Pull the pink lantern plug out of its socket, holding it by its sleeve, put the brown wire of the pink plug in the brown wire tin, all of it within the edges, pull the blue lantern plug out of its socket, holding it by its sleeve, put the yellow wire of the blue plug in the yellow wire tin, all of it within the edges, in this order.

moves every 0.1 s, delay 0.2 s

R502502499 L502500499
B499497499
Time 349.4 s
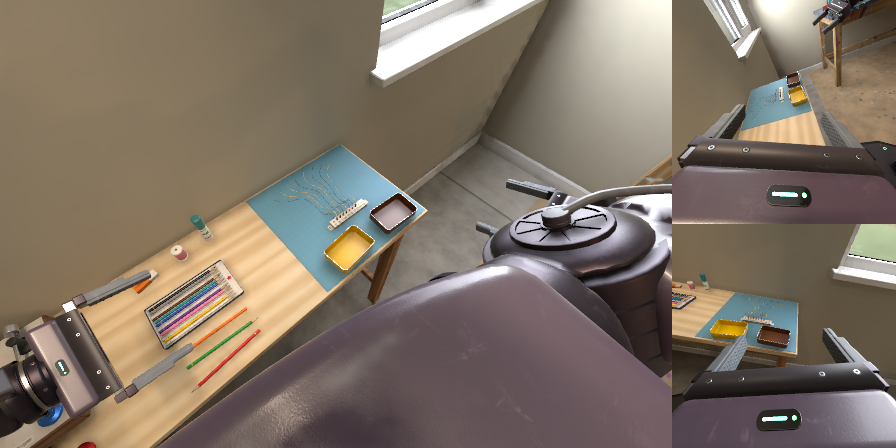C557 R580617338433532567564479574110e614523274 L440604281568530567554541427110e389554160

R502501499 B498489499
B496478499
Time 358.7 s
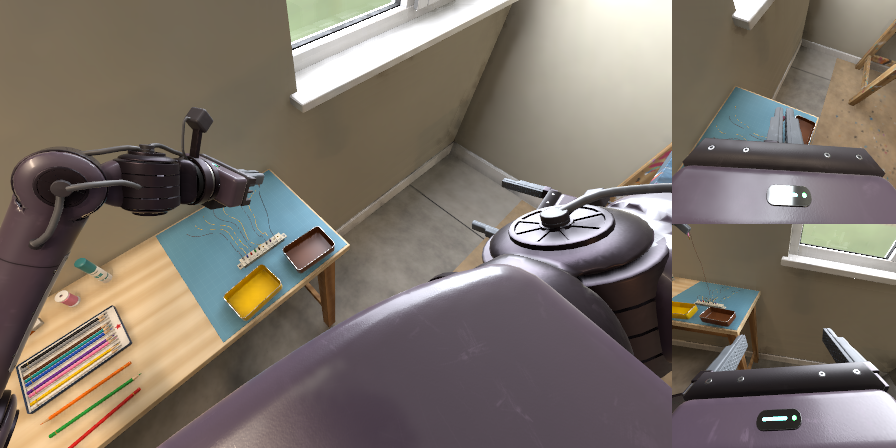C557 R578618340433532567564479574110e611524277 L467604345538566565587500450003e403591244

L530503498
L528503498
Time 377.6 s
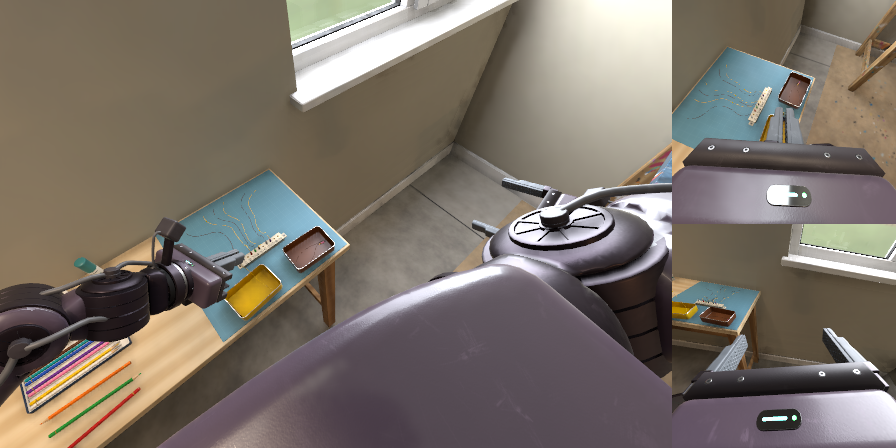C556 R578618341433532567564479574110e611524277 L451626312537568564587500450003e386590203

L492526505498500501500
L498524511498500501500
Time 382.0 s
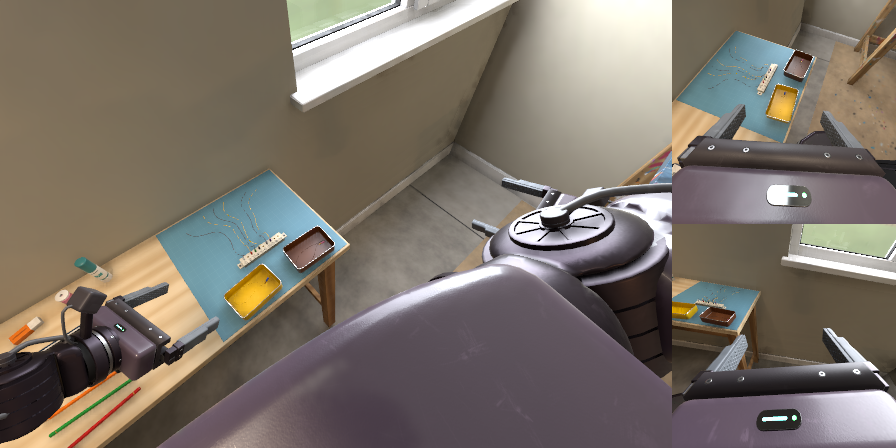C556 R578618341433532567564479574110e611524277 L436624290538566565586500449109e383571174

hold
hold
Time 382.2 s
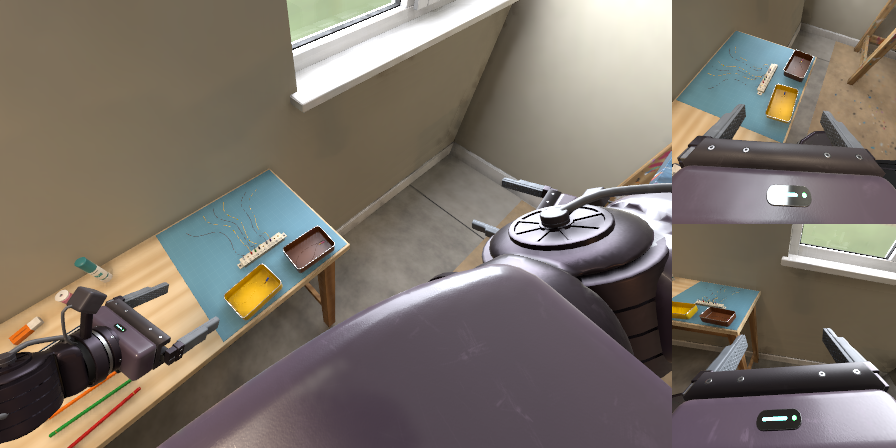C556 R578618341433532567564479574110e611524277 L436624290538566565586500449109e383571174

hold
hold
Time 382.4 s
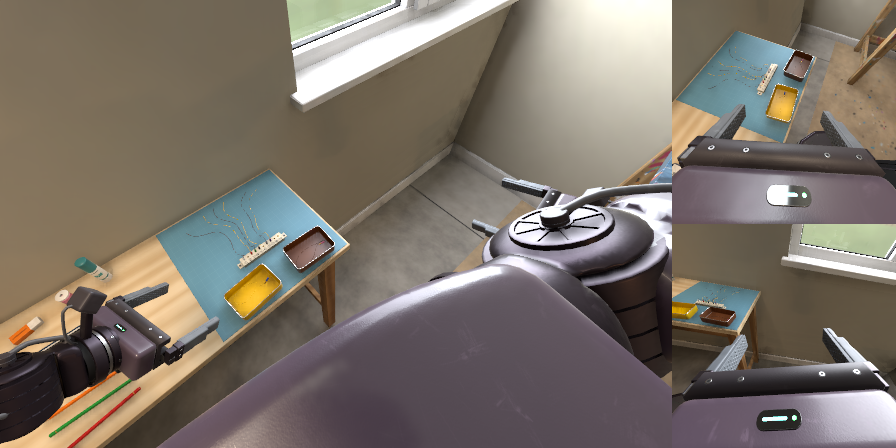C556 R578618341433532567564479574110e611524277 L436624290538566565586500449109e383571174

hold
hold
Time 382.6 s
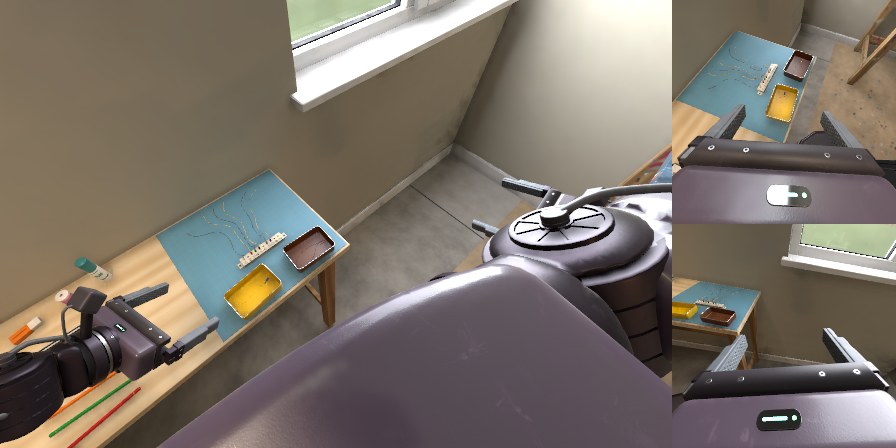C556 R578618341433532567564479574110e611524277 L436624290538566565586500449109e383571174

hold
hold
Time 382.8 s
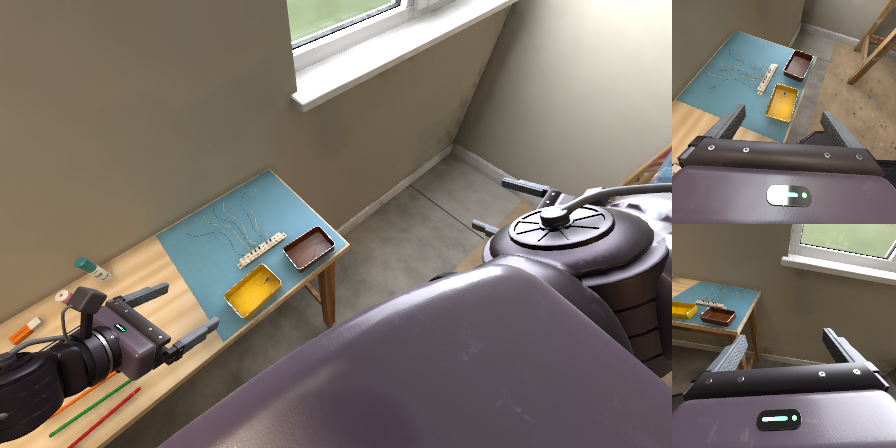C556 R578618341433532567564479574110e611524277 L436624290538566565586500449109e383571174

hold
hold
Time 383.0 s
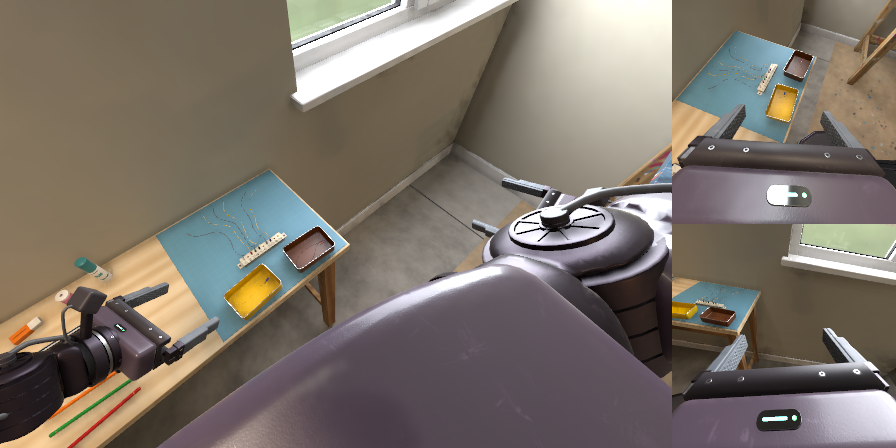C556 R578618341433532567564479574110e611524277 L436624290538566565586500449109e383571174

hold
hold
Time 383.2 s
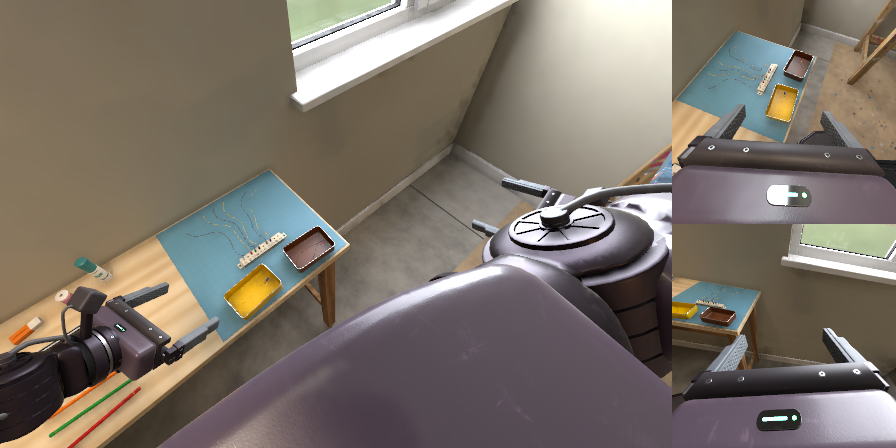C556 R578618341433532567564479574110e611524277 L436624290538566565586500449109e383571174

hold
hold
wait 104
done
